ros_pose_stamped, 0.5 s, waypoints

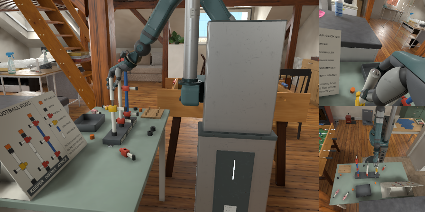R 91 542 274, -33 24 -91, 58 82 1, 12, tips 15 31 124, 21 58 125, 4 57 125. Base. Camera -954 154 504, 95 15 -28, 15 -99 0
pose: {position: {x: 0.0905, y: 0.5415, z: 0.2742}, orientation: {x: -0.295, y: -0.932, z: -0.066, w: 0.201}}
gripper: {position: 0.0117}
thumb: {thumb_x: 0.0152, thumb_y: 0.0306, thumb_z: 0.1241}
index: {index_x: 0.0207, index_y: 0.0575, index_z: 0.1251}
middle: {middle_x: 0.0037, middle_y: 0.0570, middle_z: 0.1246}
base: {forward: 0.0000, left: 0.0000, turn_left: 0.000}

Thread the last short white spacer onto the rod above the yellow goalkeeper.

pose: {position: {x: 0.0899, y: 0.5420, z: 0.2474}, orientation: {x: -0.299, y: -0.930, z: -0.068, w: 0.203}}
gripper: {position: 0.0000}
thumb: {thumb_x: 0.0153, thumb_y: 0.0395, thumb_z: 0.1222}
index: {index_x: 0.0207, index_y: 0.0515, index_z: 0.1231}
middle: {middle_x: 0.0047, middle_y: 0.0539, middle_z: 0.1236}
base: {forward: 0.0001, left: 0.0000, turn_left: -0.001}
